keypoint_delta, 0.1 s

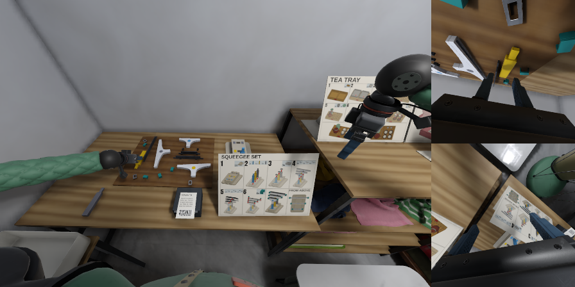R 422 317 339, 0 100 0, -66 0 -75, 110. L -463 633 561, 2 72 69, -100 0 4, 41. Base. Camera 701, 0 68 73, 100 0 0

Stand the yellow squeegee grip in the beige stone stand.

R500500501500501499500501499 L492510498501496504501496504 B500500500
